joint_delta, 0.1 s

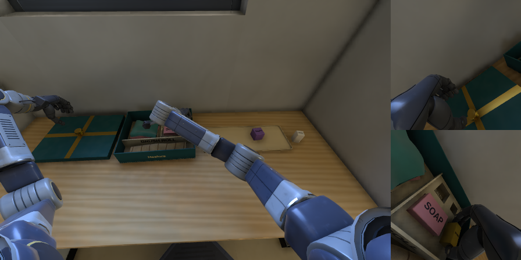R joints -14 60 -51 58 0 -94 39, 601 15 898, 2 -43 -90, 100 3 0, 46, tips 15 16 124, 23 77 125, 7 77 125, -10 42 56, -22 42 51. L joints 48 61 -14 62 37 -83 -29, 598 518 993, 13 0 -99, -99 1 -13, 50, tips 15 -14 124, 21 -79 125, 4 -79 125, -13 -79 122, -27 -82 109. Torso joints 554. Base. Camera 113 -2 1414, 67 -4 -74, -5 -100 0

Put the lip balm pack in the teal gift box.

R500496499500498504503485t501508499i499495500m500495499r500500500l501500500 L500500500500500500500501t500500500i500500500m500500499r500500500l500500500 B500500500
